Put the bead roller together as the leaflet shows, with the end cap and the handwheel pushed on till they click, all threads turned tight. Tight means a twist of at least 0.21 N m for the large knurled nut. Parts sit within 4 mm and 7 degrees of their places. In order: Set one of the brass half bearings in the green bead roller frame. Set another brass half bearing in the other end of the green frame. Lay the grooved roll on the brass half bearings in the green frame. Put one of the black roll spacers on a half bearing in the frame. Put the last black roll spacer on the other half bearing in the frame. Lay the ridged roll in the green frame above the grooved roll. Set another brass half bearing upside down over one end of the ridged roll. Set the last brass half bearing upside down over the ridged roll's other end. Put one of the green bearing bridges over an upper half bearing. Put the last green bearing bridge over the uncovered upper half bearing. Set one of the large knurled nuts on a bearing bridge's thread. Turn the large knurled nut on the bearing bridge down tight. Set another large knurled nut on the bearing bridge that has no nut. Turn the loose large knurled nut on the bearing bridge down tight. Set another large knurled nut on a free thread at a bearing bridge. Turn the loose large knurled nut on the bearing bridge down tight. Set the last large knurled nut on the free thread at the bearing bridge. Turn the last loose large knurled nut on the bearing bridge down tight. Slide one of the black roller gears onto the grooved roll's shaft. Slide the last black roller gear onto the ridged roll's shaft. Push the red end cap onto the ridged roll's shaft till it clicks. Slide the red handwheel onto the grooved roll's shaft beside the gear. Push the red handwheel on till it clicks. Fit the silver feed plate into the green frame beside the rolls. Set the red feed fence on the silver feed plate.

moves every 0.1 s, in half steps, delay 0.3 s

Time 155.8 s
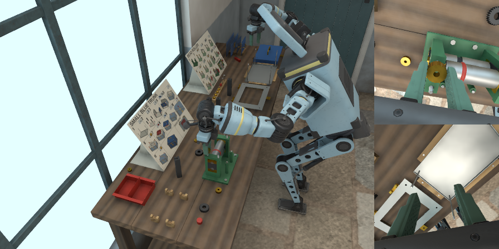C538 R600709715500600500584500554050e662686749 L507729491499600501540499592026e581698486

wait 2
L500502502
L500506502
L500508502500500502500
L500510502
L500512500
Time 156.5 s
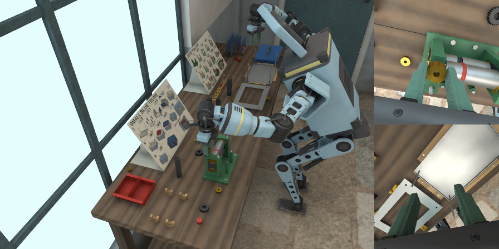C538 R600709715500600500584500554050e662686749 L507729491499600501540499592026e581699486

L500512500
L500512500
L500512500
L500508500
